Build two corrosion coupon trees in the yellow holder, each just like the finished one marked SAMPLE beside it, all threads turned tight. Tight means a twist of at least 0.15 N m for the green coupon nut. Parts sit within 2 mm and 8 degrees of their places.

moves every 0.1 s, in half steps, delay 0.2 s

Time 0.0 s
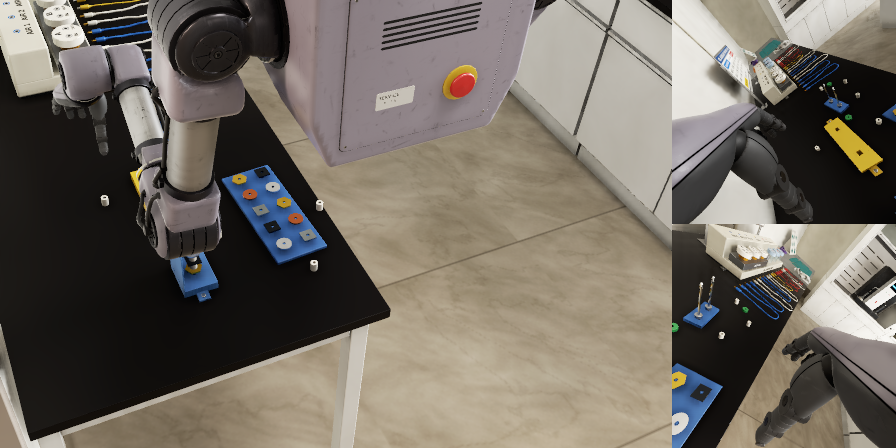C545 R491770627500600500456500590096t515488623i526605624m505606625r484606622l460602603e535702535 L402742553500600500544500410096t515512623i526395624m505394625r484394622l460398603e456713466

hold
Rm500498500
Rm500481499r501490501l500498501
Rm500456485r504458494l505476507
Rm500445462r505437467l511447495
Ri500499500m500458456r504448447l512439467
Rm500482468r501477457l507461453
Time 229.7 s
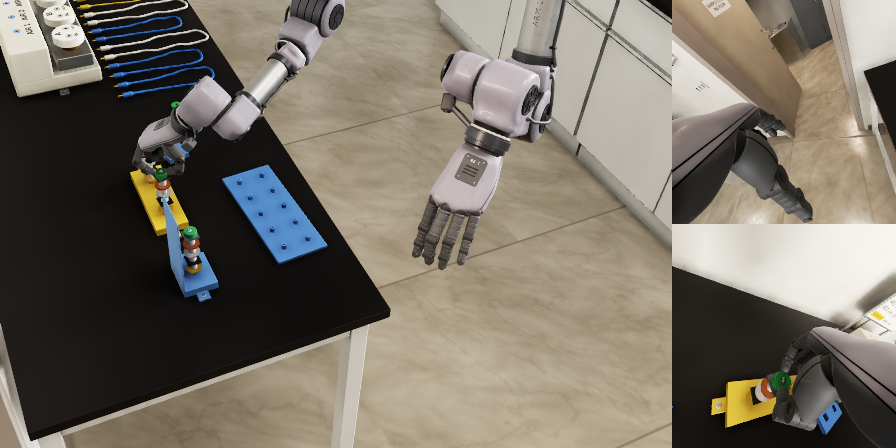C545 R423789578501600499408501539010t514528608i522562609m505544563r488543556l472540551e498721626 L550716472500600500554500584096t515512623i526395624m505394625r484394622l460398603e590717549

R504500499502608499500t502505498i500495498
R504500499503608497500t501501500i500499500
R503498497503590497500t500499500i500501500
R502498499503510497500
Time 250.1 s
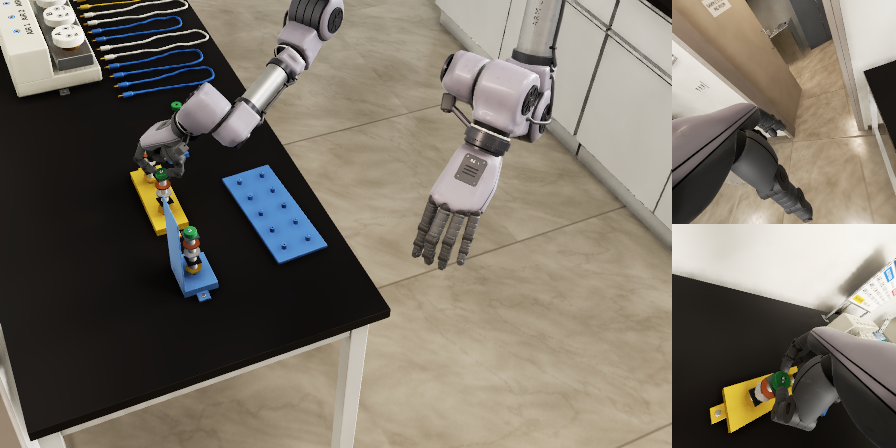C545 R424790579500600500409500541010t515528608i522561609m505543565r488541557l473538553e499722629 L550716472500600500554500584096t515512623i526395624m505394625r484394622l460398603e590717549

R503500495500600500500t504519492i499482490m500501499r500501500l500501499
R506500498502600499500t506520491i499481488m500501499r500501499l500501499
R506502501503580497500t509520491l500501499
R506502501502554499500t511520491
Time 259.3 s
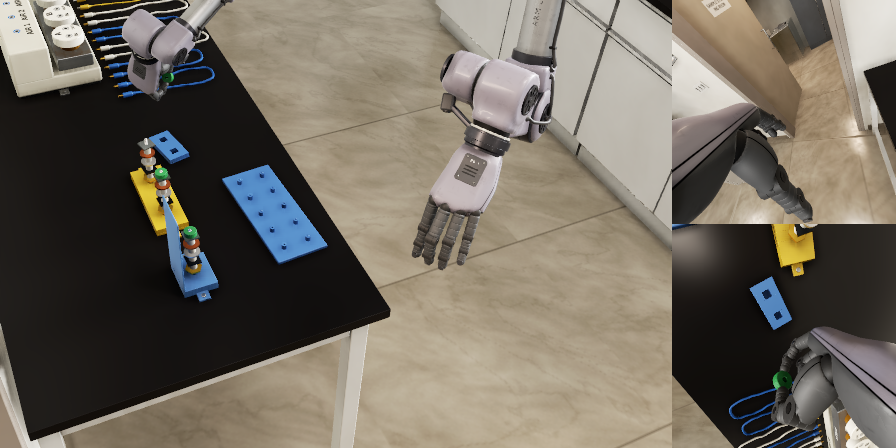C545 R414785656522550584467584458010t515528608i522561610m505545563r488543556l472540551e467707671 L550716472500600500554500584096t515512623i526395624m505394625r484394622l460398603e590717549

R497484446482442453500
R497484446479442455500
R496486444475440453500
R496490444472440456500
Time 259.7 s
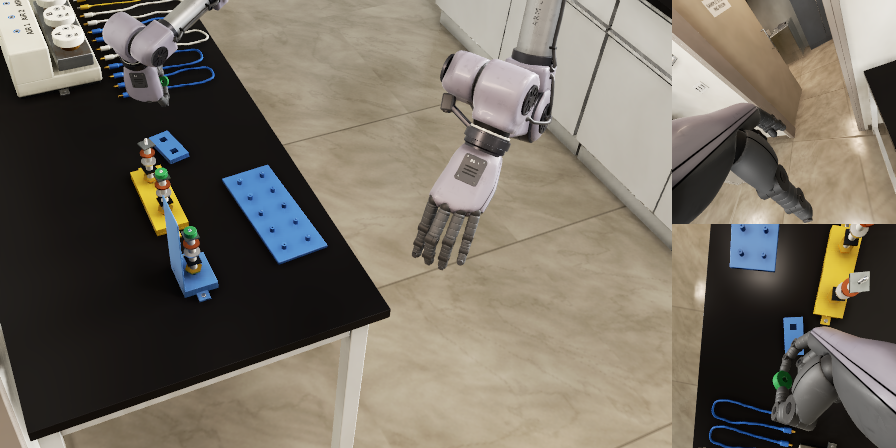C545 R413781644504555583521581445010t515528608i522561610m505545563r488543556l472540551e463708662 L550716472500600500554500584096t515512623i526395624m505394625r484394622l460398603e590717549

R496492441470440460500
R496494441469442461500
R497494438465442464500
R497496436461440465500
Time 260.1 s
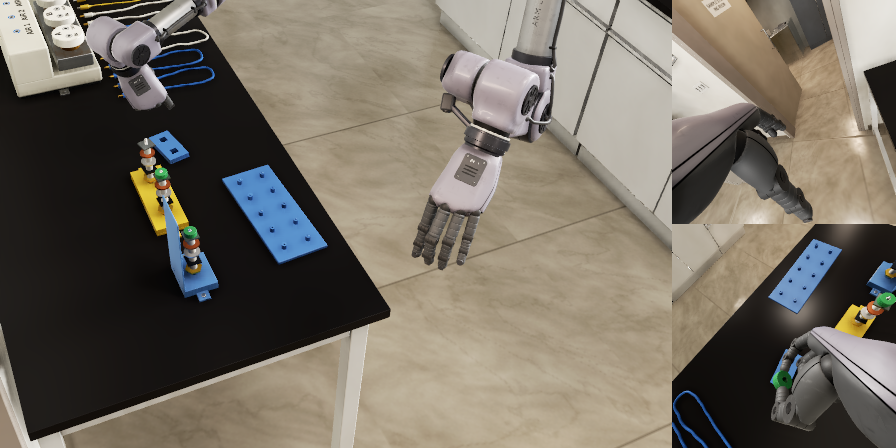C545 R412779631489573568568555451010t515528608i522561610m505545563r488543556l472540551e459709653 L550716472500600500554500584096t515512623i526395624m505394625r484394622l460398603e590717549

R498498437460442466500
R500500436456442468500
R500502436456442471500
R502506439457446473500
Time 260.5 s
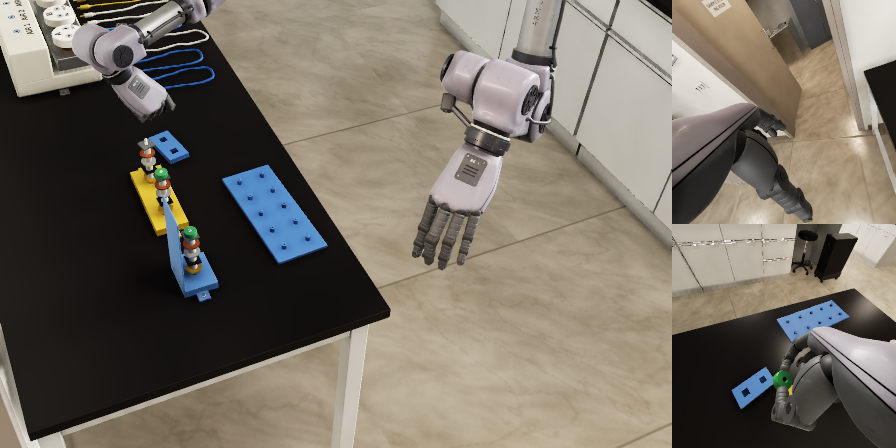C545 R412779616488592537595522477010t515528608i522561610m505545563r488543556l472540551e455708643 L550716472500600500554500584096t515512623i526395624m505394625r484394622l460398603e590717549

R503510446461454477500
R503514462470466485500
R502518480484482493500
R502518493t501506499i499492496m500501499l500501499
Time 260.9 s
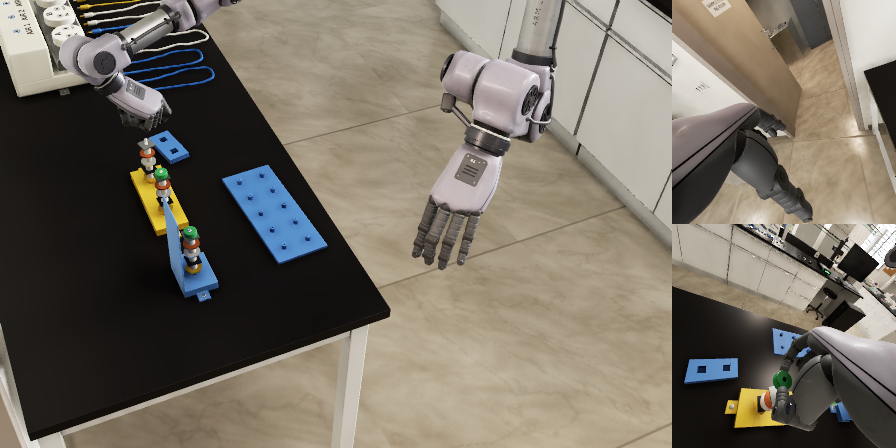C545 R412781603498600504599502511010t515528608i522561610m505545563r488543556l472540551e453707632 L550716472500600500554500584096t515512623i526395624m505394625r484394622l460398603e590717549

R500510500
hold
R498500501
hold
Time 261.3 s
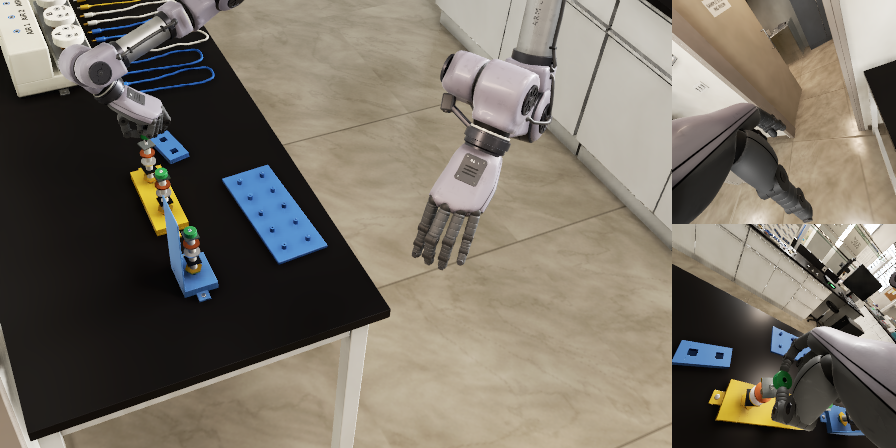C545 R413784601500600500599500516011t515527608i522561610m505545562r488543556l472541551e453707630 L550716472500600500554500584096t515512623i526395624m505394625r484394622l460398603e590717549

hold
R498502501
R497504503
R497506500
R499508498
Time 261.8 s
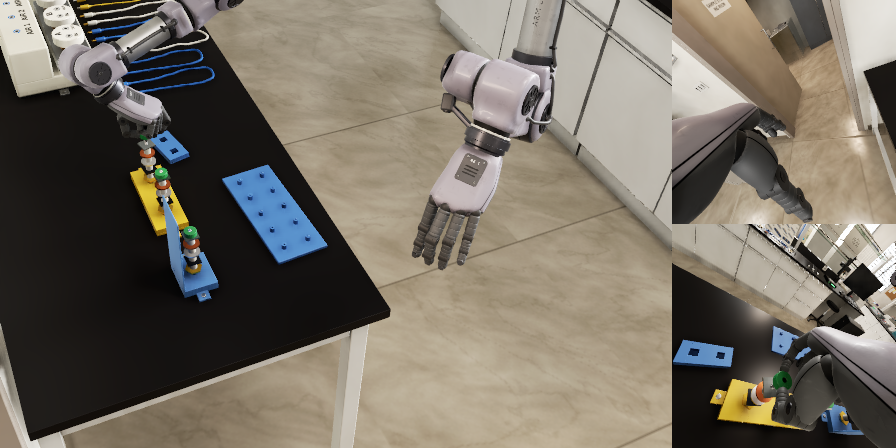C545 R412785601499600500599501515011t515527608i522561610m505546562r488543556l472541550e453706630 L550716472500600500554500584096t515512623i526395624m505394625r484394622l460398603e590717549

R500510500
R501512502
R500512500
R499512498
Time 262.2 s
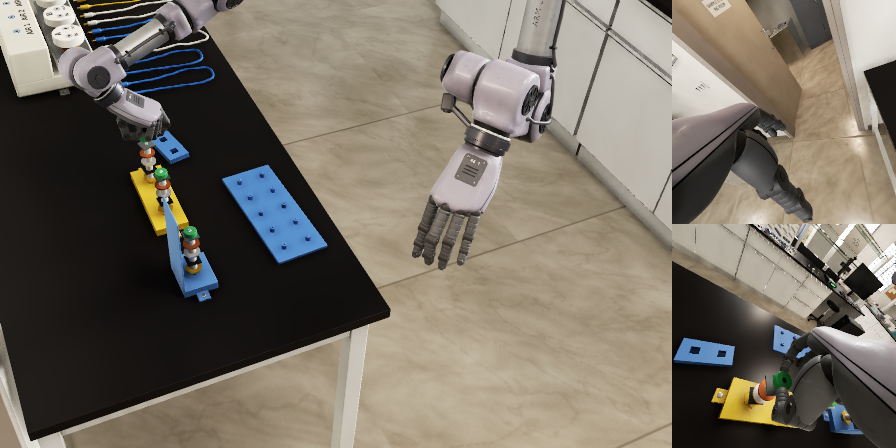C545 R412787601500600500599500515011t515527608i522561610m505546562r488543556l472541550e452706627 L550716472500600500554500584096t515512623i526395624m505394625r484394622l460398603e590717549

R500510500
R500508500500506500500
R497504500500544500500
R497504500498588501500
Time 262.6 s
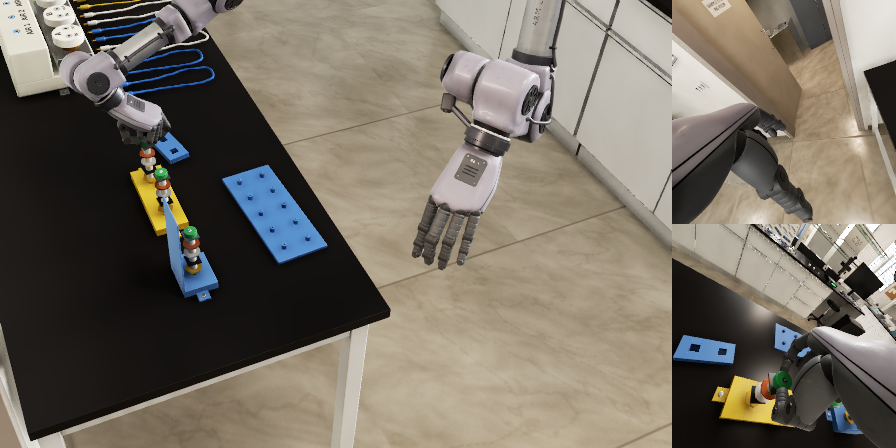C545 R412789601500600500599500514011t514527608i522561610m505546562r488543556l472541550e452705625 L550716472500600500554500584096t515512623i526395624m505394625r484394622l460398603e590717549

R498504504498610501500
R500502503499612498500
R500502500497610500500
R498502501497612500500
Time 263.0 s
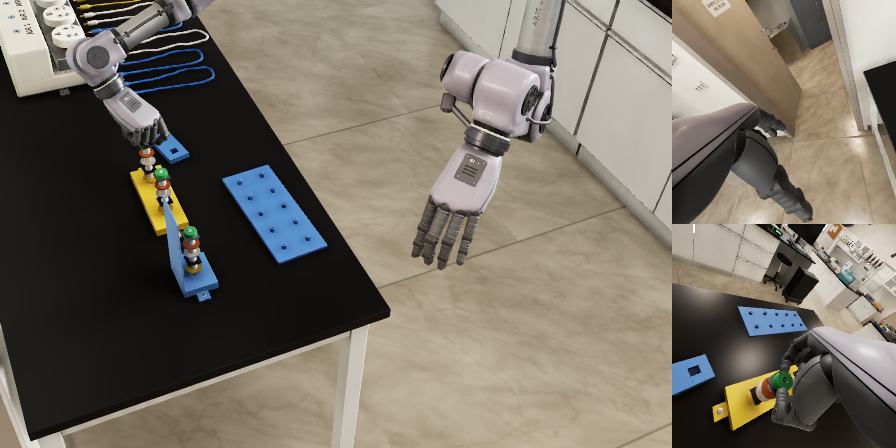C545 R411789601499600501583502444011t514527608i522561609m505546562r488543556l472541550e452706647 L550716472500600500554500584096t515512623i526395624m505394625r484394622l460398603e591717549

R501502504497610500500
R500504503497610500500
R503504503496602501500
R503502503497594503500
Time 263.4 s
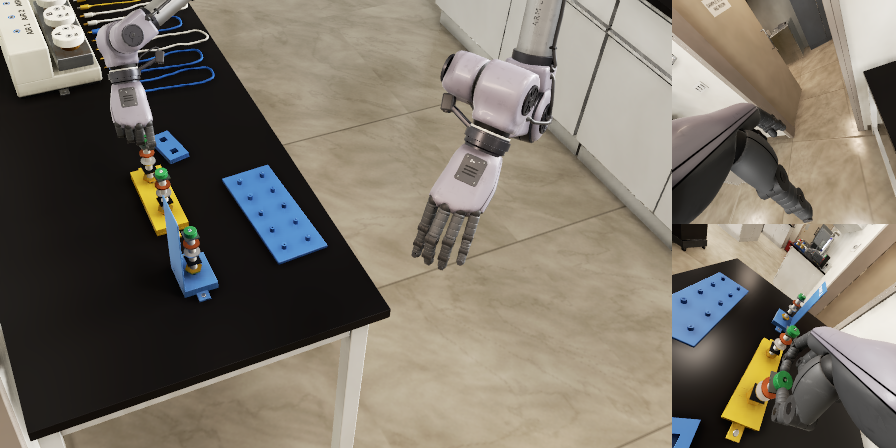C545 R411789601500600502515502401011t514527608i522561609m505546562r488543556l472541550e460704670 L550716472500600500554500584096t515512623i526395624m505394625r484394622l460398603e591717549

R504502502498590501500
R503502500498586501500t503506498
R503502500497586503500
R503502500500590503500
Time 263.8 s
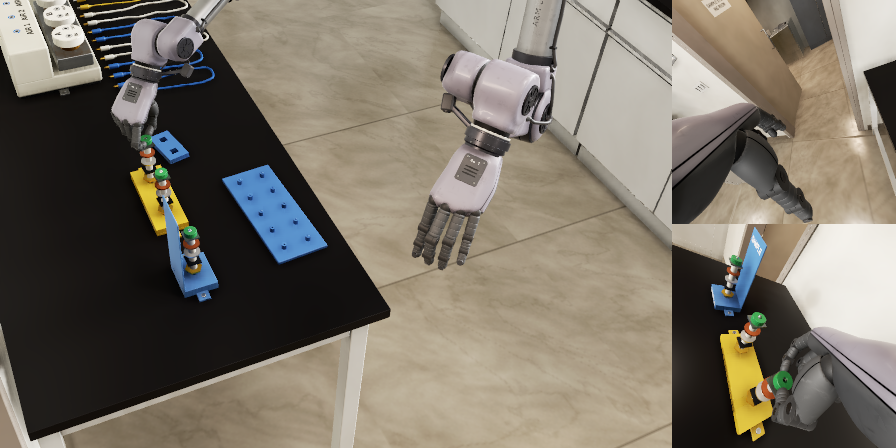C545 R411789602501600501450502413011t514527608i522561610m505546562r488543556l472541550e474708675 L550716472500600500554500584096t515512623i526395624m505394625r484394622l460398603e591717549

R504502502500592503500
R503502500500596503500
R501502502501604502500
R503502500501612502500
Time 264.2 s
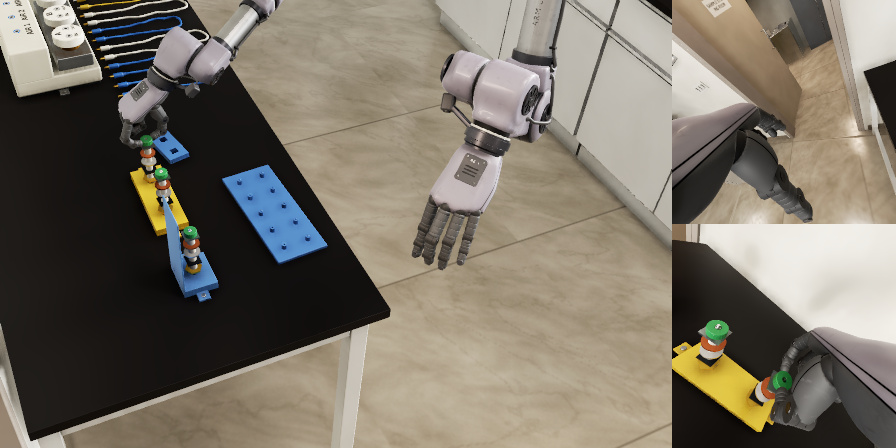C545 R411789602501600500407501464011t515527608i522561610m505546562r488543556l472541550e487715668 L550716472500600500554500584096t515512623i526395624m505394625r484394622l460398603e590717549

R503502500501614502500
R504502502501614502500
R504502499502612499500
R504502499502614499500
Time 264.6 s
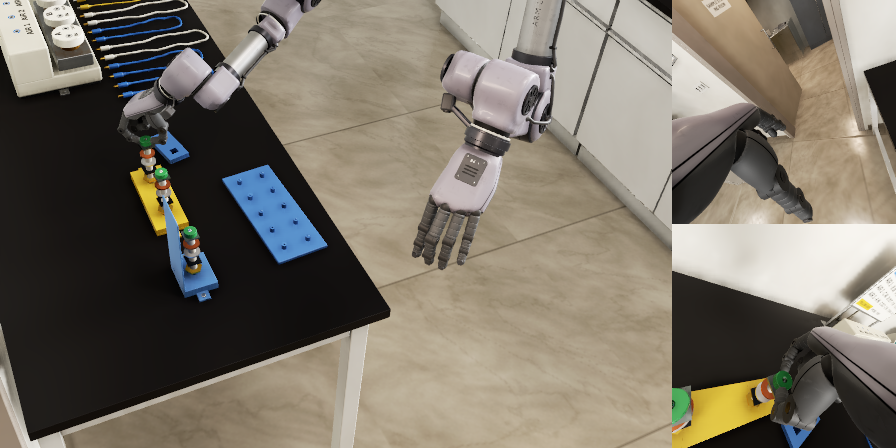C545 R411789603500600499410501544011t515527608i522561610m505546562r488543556l472541550e490720649 L550716472500600500554500584096t515512623i526395624m505394625r484394622l460398603e590717549

R503502497502612499500
R504502499502610499500t501503499i500496499
R504502499503612497500t500501500i500499500
R503500497503564497500t500499500i500501500
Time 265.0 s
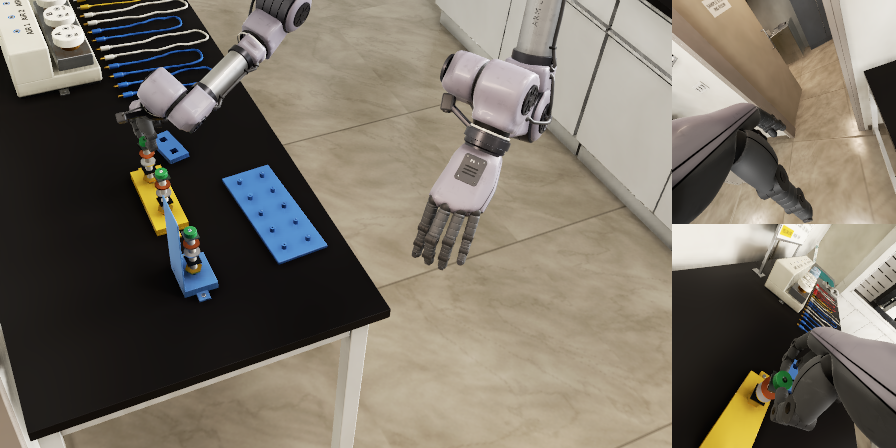C545 R412789602499600498472502596011t515527608i522561610m505546562r488543556l472541550e479719630 L550716472500600500554500584096t515512623i526395624m505394625r484394622l460398603e590717549

R500498500502474499500
R502500506502412499500t500498500i500501500
R501498504502392499500t500498500i500501500
R496496501500388500500t500495500i500504500
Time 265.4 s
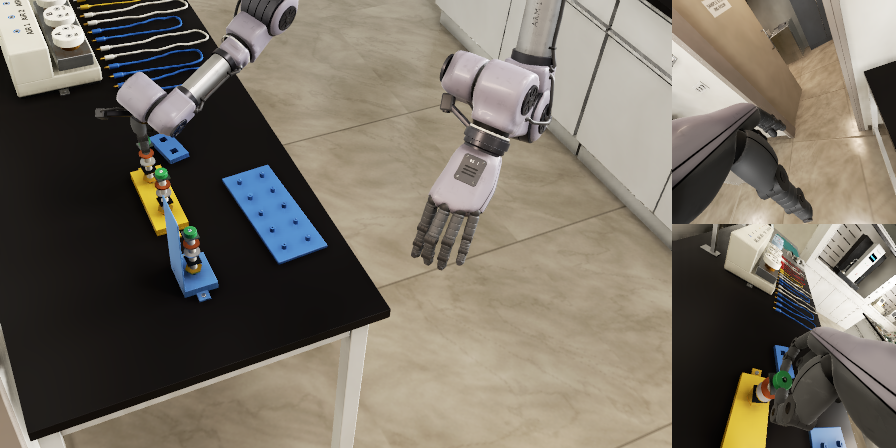C545 R412789602500600499469501595014t515526608i522563610m505546562r488543556l472541550e480719630 L551716472500600500554500584096t515512623i526395624m505394625r484394622l460398603e590717549

R496496501498388501500
R497498503498388501500t500499500i500504500m500499502r500499502l500499502
R496498501498390501500t500502500i500503500m500499506r500499505l500499504
R496498498497388503500t500503500r500499505l500499504
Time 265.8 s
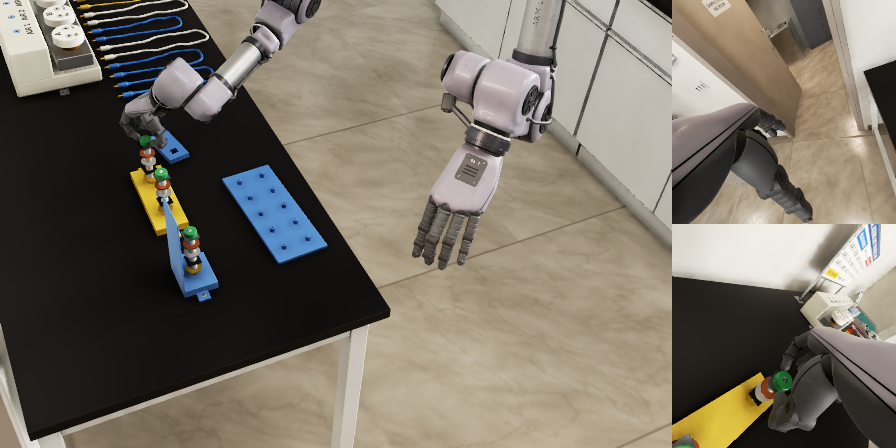C545 R411789603502600501409501541020t515521608i523567610m505545563r488542557l472540551e489720649 L551716472500600500554500584096t515512623i526395624m505394625r484394622l460398603e591717549

R497498497497390503500m500500506r500499506l500499505
R497496497498390501500m500500506r500499505l500499504
R497496497497400500500m500499505r500499504l500499504
R497496497497402500500l500499503
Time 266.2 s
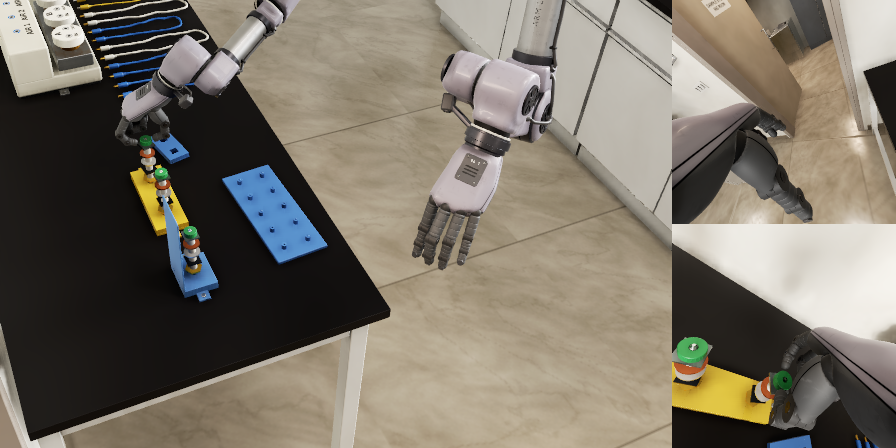C545 R411789602500600502408501461018t515524608i523569610m505544570r489541564l473539557e486715667 L550716472500600500554500584096t515512623i526395624m505394625r484394622l460398603e591717549

R497496497497408500500m500500502
R497496497497414500500m500500501
R497498497499414498500
R500498497500412497500
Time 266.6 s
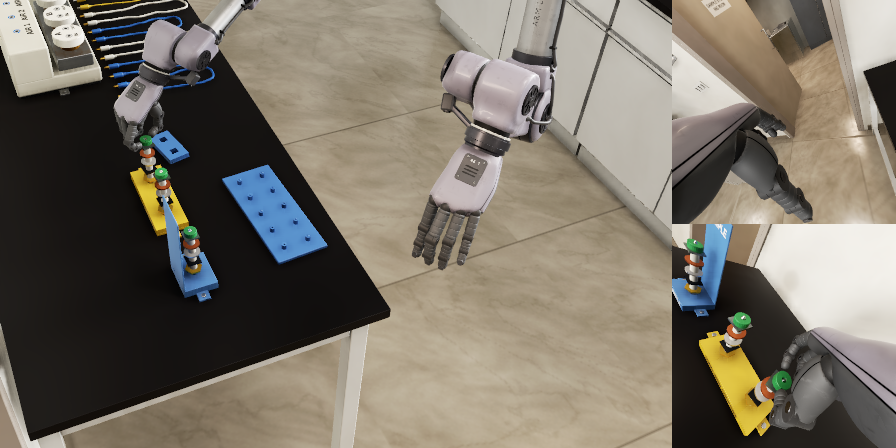C545 R410789602499600501454501411017t515524608i523569610m505544574r489540566l473538560e474708676 L550716472500600500554500584096t515512623i526395624m505394625r484394622l460398603e590717549

R501496494499408498500
R501494494497400497500
R503496495499394496500
R503494495500390497500
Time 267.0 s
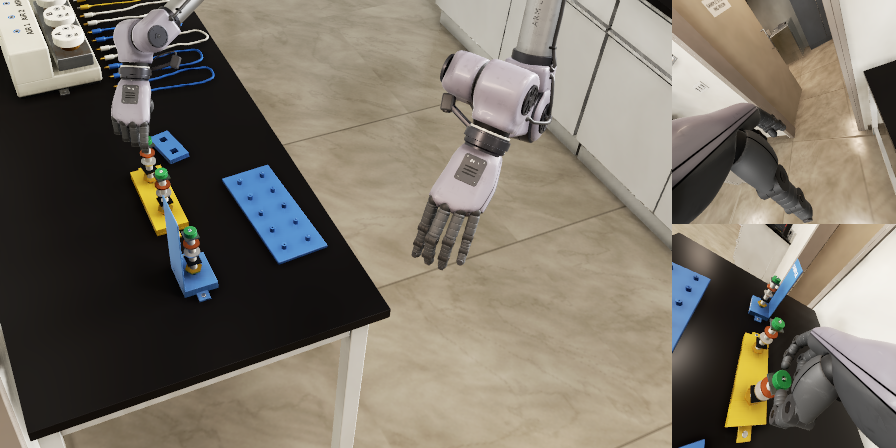C545 R411789601499600501522502402017t515524608i523569610m505544574r489540566l473538560e459703669 L550716472500600500554500584096t515512623i526395624m505394625r484394622l460398603e590717549

R505496496500388497500
R504498499500390497500
R506498498502390499500
R506498498503388500500
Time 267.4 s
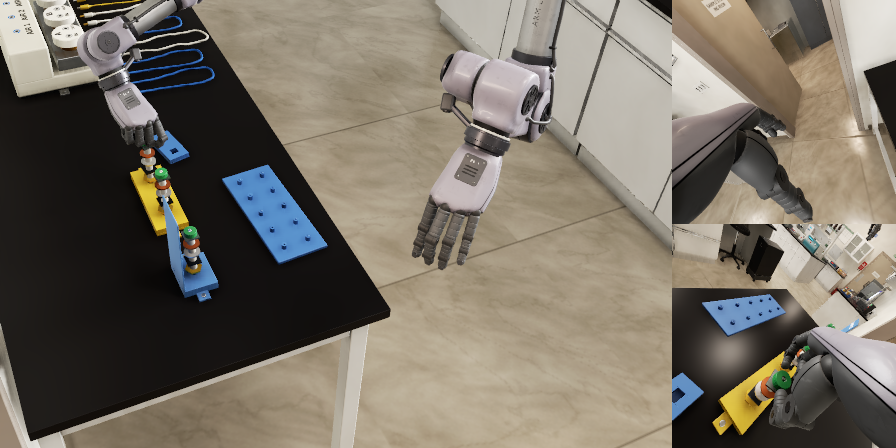C545 R411789601499600499591501459017t515524608i523569610m505544574r489540566l473538560e452706646 L550716472500600500554500584096t515512623i526395624m505394625r484394622l460398603e590717549

R504500499504400499500t500502500i500497500
R503500500503440497500t500505500i499495500
Ri499495500
R500500503503496500500i499495500
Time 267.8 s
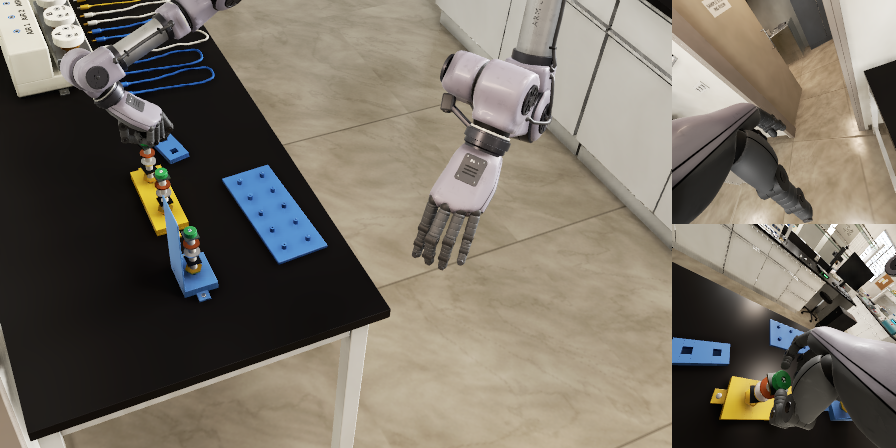C545 R412789601500600499599500514014t515526609i523566610m505544574r489540566l473538560e452706626 L550715471500600500554500584096t515512623i526395624m505394625r484394622l460398603e590717549

Rt500497500i500499500
Rt501500499i500497498m500500499l500500499
R500500500t501503498i500495497m500500497r500500497l500500497
Rt501506498i500495497
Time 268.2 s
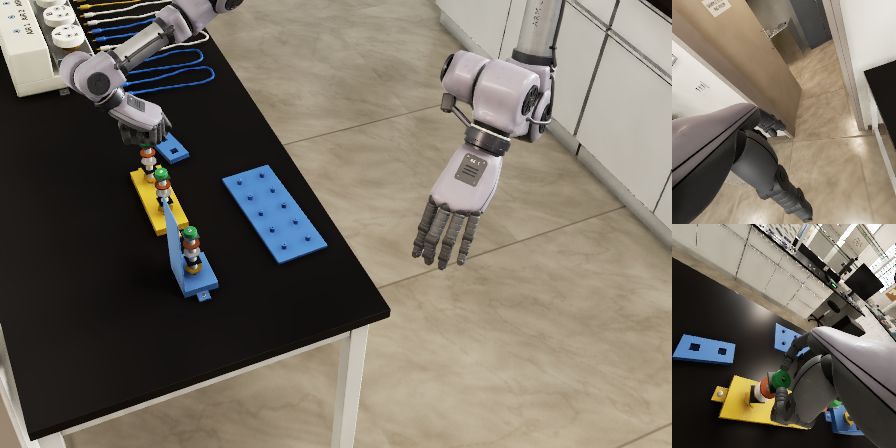C545 R412789601500600500599500516012t516526608i522563609m505544574r489540566l473538559e452706625 L550716472500600500554500584096t515512623i526395624m505394625r484394622l460398603e590717549

R499500498500512500500m500500497r500500497
R497500500500552500500t500507498i499494498m500500497r500500497l500500498
R496500501500590500500m500500497l500500498
R496500501500606500500m500500497r500500497l500500498
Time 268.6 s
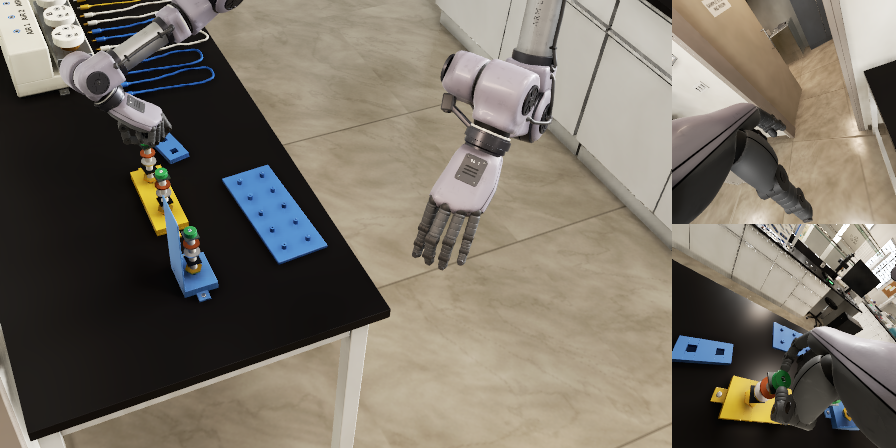C545 R412789600499600500600501499010t515528608i522562609m505544570r489540562l473538556e451705629 L550715471500600500554500584096t515512623i526395624m505394625r484394622l460398603e591717549

R497500500497610500500m500500497r500501497l500500498
R497500500497614500500m500500497l500501498
R497500503497612500500t502506498m500500497r500501497l500501498
R498500501497614500500
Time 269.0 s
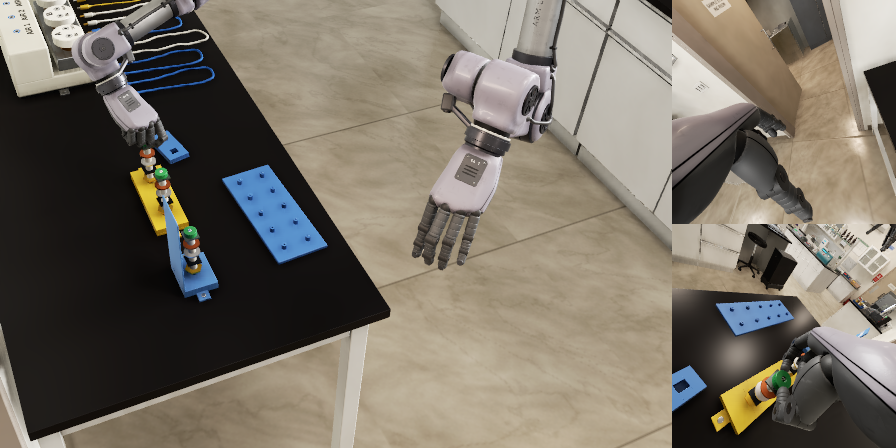C545 R411789601499600502569502427010t514528608i522562609m505544566r488541558l473538554e453705654 L550716472500600500554500584096t515512623i526395624m505394625r484394622l460398603e591717549

R500500503497610500500m500501498r500501498l500501498
R500500503497602503500
R500500503497592503500
R501500502497588503500
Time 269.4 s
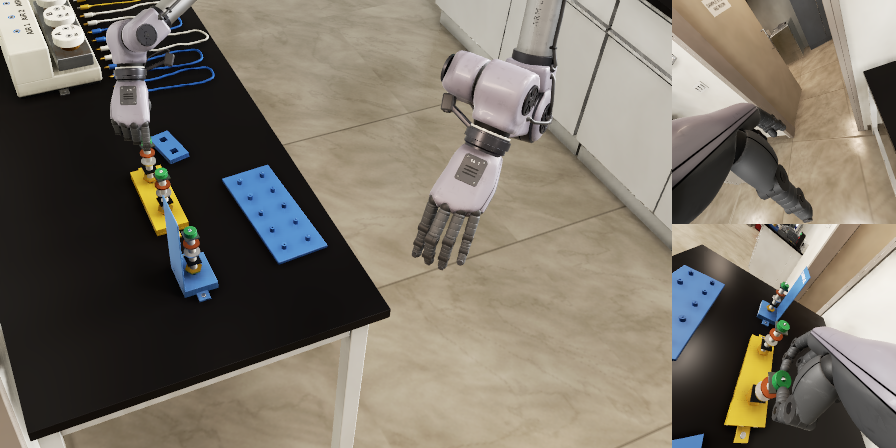C545 R410789601500600502494502400010t514528608i522562609m505545564r488542556l472539551e463704673 L550716472500600500554500584096t515512623i526395624m505394625r484394622l460398603e591717549

R501500502497588503500
R503500500498586501500
R503500500500586503500
R503500500500590503500
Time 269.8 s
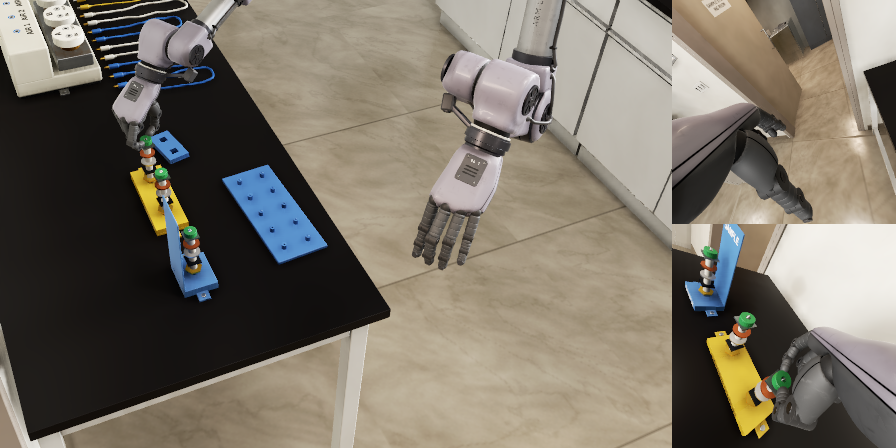C545 R411789602502600500435501424010t514528608i522562610m505545563r488542556l472540551e478710674 L550716472500600500554500584096t515512623i526395624m505394625r484394622l460398603e590717549

R503500500501596502500
R501500502501606502500
R503500500501610502500
R503500500501612502500
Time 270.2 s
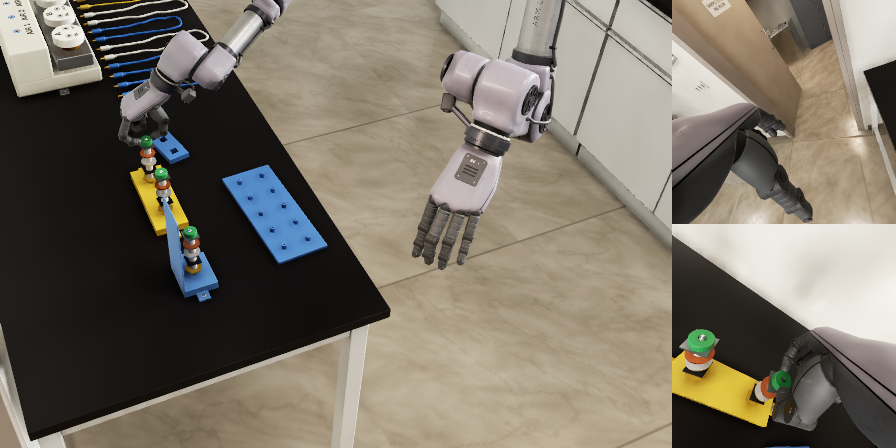C545 R411789603501600499401501486010t514528608i522562610m505545563r488542556l472540551e489717664 L550716472500600500554500584096t515512623i526395624m505394625r484394622l460398603e590717549

R504500499503610500500
R504500499503612500500
R504500499503612500500
R503500497504610499500t503506498m500500499r500501500l500501500
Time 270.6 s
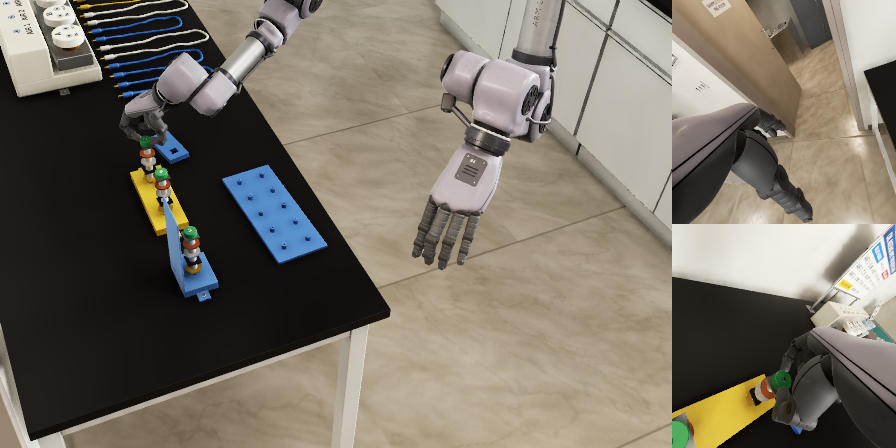C545 R412789603500600498423501564010t514528608i522562609m505545563r488542556l472540551e488721643 L550716472500600500554500584096t515512623i526395624m505394625r484394622l460398603e590717549

R505498496503612497500t502503499i500497499
R503498495502612499500t499500500i500500501m500500501r500499500l500499500
R502498499502554499500t499499500i500501500m500500501r500499500l500499500
R498496501502464499500
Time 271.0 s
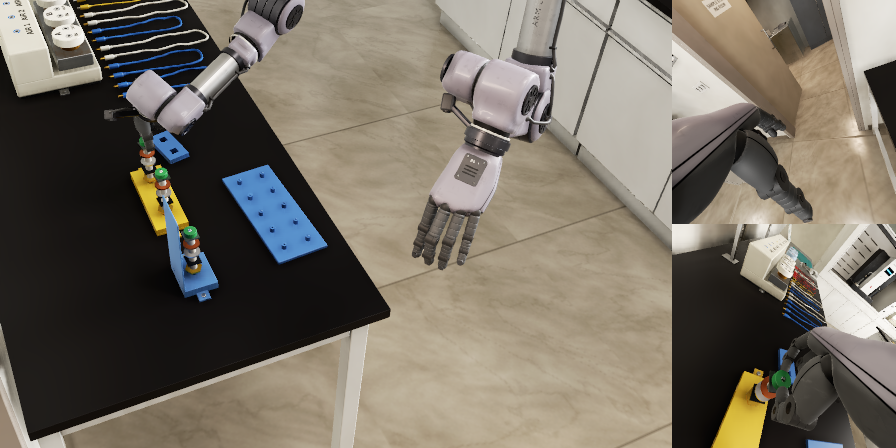C545 R412789602499600499495501600011t515528608i522562610m505545563r488543556l472540551e475717626 L550716472500600500554500584096t515512623i526395624m505394625r484394622l460398603e590717549

R503498503502408499500t500499500i500501499
R500498503502392499500t500498500i500502500
R496496501500388500500t500495501i500504500
R496498501500388503500t501497500i501505500m500499502r500500502l500500502
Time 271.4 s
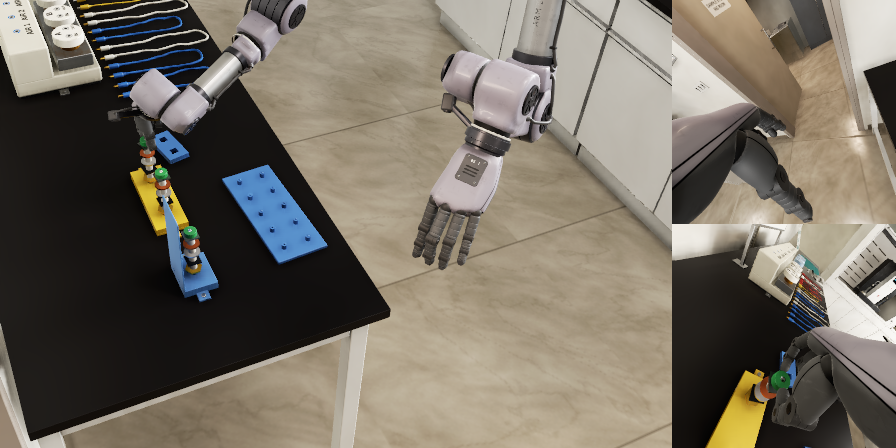C545 R412788602501600500449501586013t514526608i522564610m505545564r488542556l472539551e483720635 L551716472500600500554500584096t515512623i526395624m505394625r484394622l460398603e591717549

R496500501500388503500t501499500i500503500m500499505r500499505l500499504
R497500500498388501500m500499507r500499505l500499505
R496498498497388500500t501501500m500500506r500499506l500499505
R497498497497388500500m500500505r500499505l500499504
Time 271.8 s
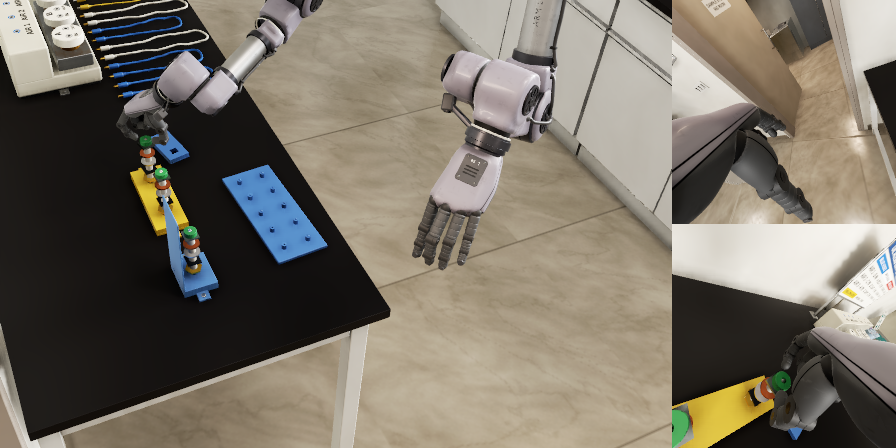C545 R411788602501600501402501520018t515523608i523568610m505544568r488541560l473538555e490719655 L550716472500600500554500584096t515512623i526395624m505394625r484394622l460398603e591717549

R497498497498394501500r500499504
R497498497498396501500m500500502l500500502
R497498497497404500500r500500501l500500501
R497496497497410500500m500500501
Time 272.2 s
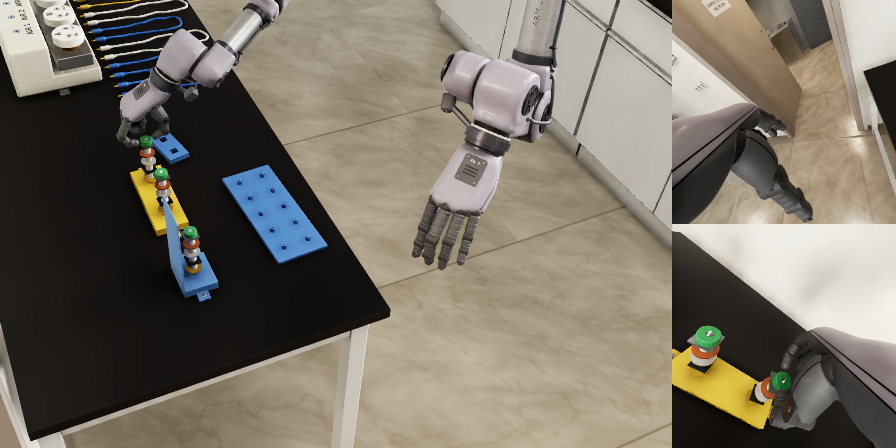C545 R411788602500600502418501443017t515524608i523568610m505543573r489540565l473538559e484713671 L550716472500600500554500584096t515512623i526395624m505394625r484394622l460398603e591717549

R499498498499414498500
R499500498499414498500
R499498496499414498500
R501496494499408498500
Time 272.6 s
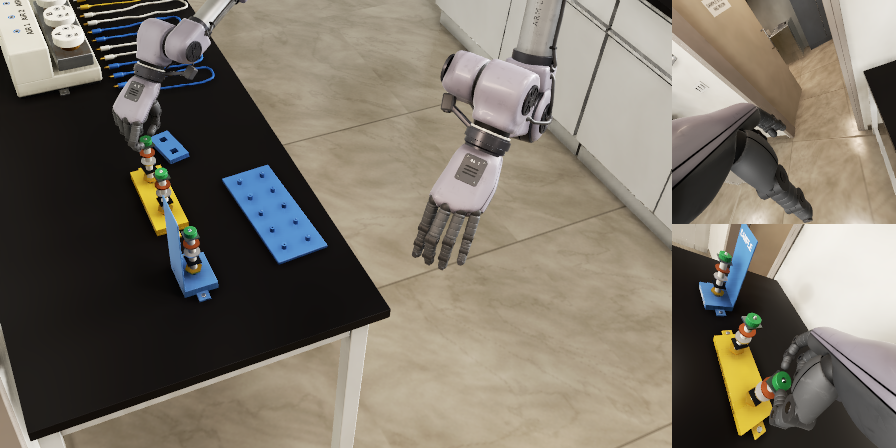C545 R411789602499600502470501405017t515524608i523568610m505543574r489540566l473538559e469706676 L550716472500600500554500584096t515512623i526395624m505394625r484394622l460398603e590717549

R502496496500400497500
R502496496500394497500
R502496496499390496500
R505498496499386496500
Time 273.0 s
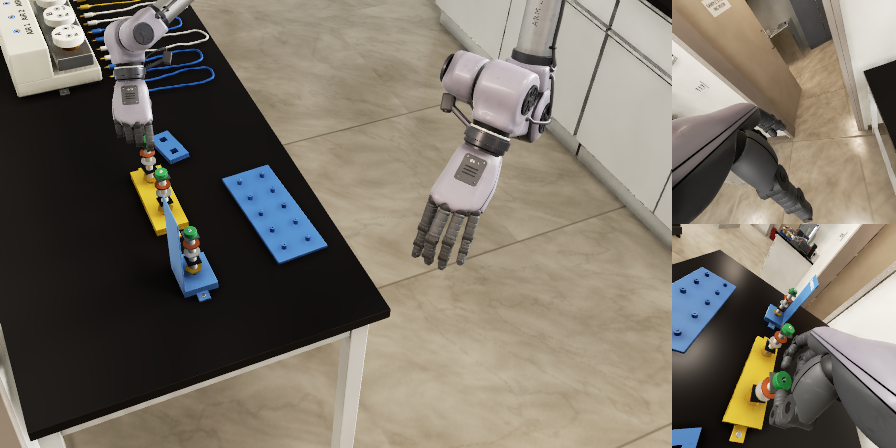C545 R411788601498600501542502409017t515524608i523568610m505543574r489540566l473538559e456704665 L550716472500600500554500584096t515512623i526395624m505394625r484394622l460398603e590717549

R505498496500388497500
R504498499502388499500
R504500499503388500500
R504500499504402499500t500502500i500497500
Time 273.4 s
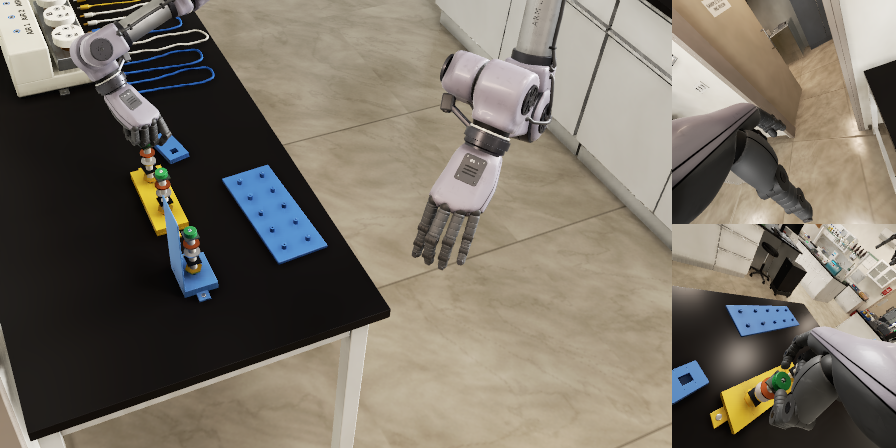C545 R412788601499600499598501480017t515524608i523568610m505543574r489540566l473538559e451706640 L550716472500600500554500584096t515512623i526395624m505394625r484394622l460398603e590717549

R503500497503444497500t500505500i499495500
R500500500503480500500i499495500
R500502503503496500500i499495500
Rt500498500i500499500
